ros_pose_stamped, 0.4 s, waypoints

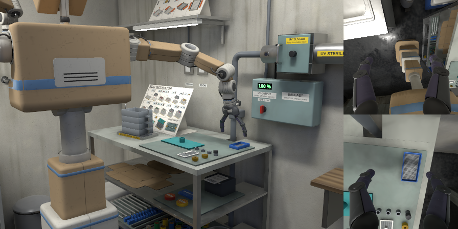R -154 -749 82, 4 -24 -97, -99 -13 0, 120, tips 0 -68 146, 0 68 146. L 430 124 398, 0 0 -100, -1 -100 0, 126, tips 0 75 146, 0 -74 147. Base. Camera -1263 429 458, 80 -58 -18, -59 -81 -1
right_pose: {position: {x: -0.1537, y: -0.7490, z: 0.0821}, orientation: {x: 0.745, y: -0.655, z: 0.095, w: 0.080}}
right_gripper: {position: 0.1195}
right_thumb: {thumb_x: 0.0000, thumb_y: -0.0684, thumb_z: 0.1458}
right_index: {index_x: 0.0000, index_y: 0.0677, index_z: 0.1463}
left_pose: {position: {x: 0.4302, y: 0.1237, z: 0.3982}, orientation: {x: 1.000, y: -0.005, z: 0.002, w: 0.002}}
left_gripper: {position: 0.1261}
left_thumb: {thumb_x: 0.0000, thumb_y: 0.0745, thumb_z: 0.1460}
left_index: {index_x: 0.0000, index_y: -0.0741, index_z: 0.1465}
base: {forward: 0.0000, left: 0.0000, turn_left: 0.000}

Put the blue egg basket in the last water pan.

right_pose: {position: {x: -0.1705, y: -0.7602, z: 0.0656}, orientation: {x: 0.724, y: -0.677, z: 0.097, w: 0.089}}
right_gripper: {position: 0.1196}
right_thumb: {thumb_x: 0.0000, thumb_y: -0.0687, thumb_z: 0.1459}
right_index: {index_x: 0.0000, index_y: 0.0678, index_z: 0.1462}
left_pose: {position: {x: 0.4305, y: 0.1239, z: 0.3978}, orientation: {x: 1.000, y: -0.005, z: 0.002, w: 0.001}}
base: {forward: 0.0001, left: 0.0000, turn_left: 0.000}
